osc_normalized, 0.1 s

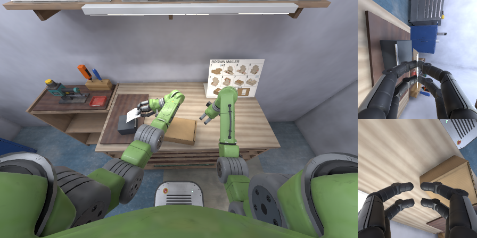R 515 -172 148, 17 17 -97, -71 71 0, 12, tips 19 -14 130, 18 14 131, -18 14 131, -18 -14 130. L 542 248 178, -14 93 -34, -5 34 94, 0, tips 19 5 146, 18 -6 146, -18 -5 146, -18 6 145. Base. Head 0 57. Camera 97 0 778, 55 0 -84, 0 -100 0

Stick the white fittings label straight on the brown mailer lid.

[0.003, 0.000, -0.001, 0.000, 0.000, 0.000, 0.81, 0.000, 0.000, 0.000, 0.000, 0.000, 0.000, 0.000, 0.000, 0.000, 0.000, 0.000, 0.000, -0.014, -0.037, -0.003, -0.001, -0.001, -0.070, 1.00, 0.000, 0.000, 0.000, 0.000, 0.000, 0.000, 0.000, 0.000, 0.000, 0.000, 0.000, 0.000, 0.000, 0.000, 0.000, 0.000, 0.000]
